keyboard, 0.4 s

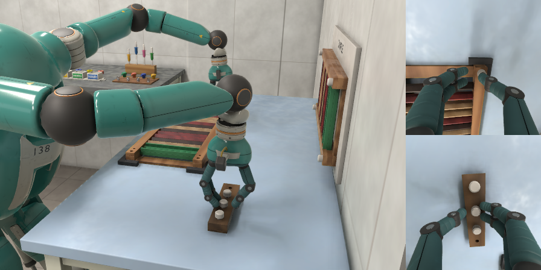R 54 419 721, -3 100 1, -97 -3 24, 24, tips 0 -21 146, 12 20 147, -12 20 147. L 81 401 1411, 12 99 -3, 96 -12 -23, 18, tips 0 17 145, 12 -17 147, -12 -18 147. Base. Camera 458, 0 35 94, 100 -1 0

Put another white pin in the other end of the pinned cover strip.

R> x1 L> f10 z2
